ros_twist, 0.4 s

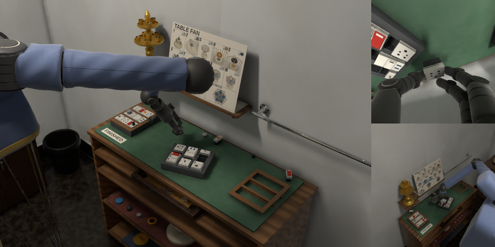R 796 -240 125, 54 -12 -83, 47 86 18, 31, tips 0 -27 176, 15 33 178, -15 18 175. Base. Camera -388 -1335 1238, 62 55 -56, 66 -75 -1

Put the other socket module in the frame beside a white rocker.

twist: {linear: {x: -0.045, y: -0.115, z: 0.000}, angular: {x: -0.15, y: 0.59, z: 1.32}}
gripper: {position: 0.016}
thumb: {thumb_x: 0.000, thumb_y: 0.000, thumb_z: 0.000}
index: {index_x: 0.000, index_y: 0.000, index_z: 0.000}
middle: {middle_x: 0.000, middle_y: 0.000, middle_z: 0.000}
cmd_vel: {linear: {x: 0.000, y: 0.000}, angular: {z: 0.003}}
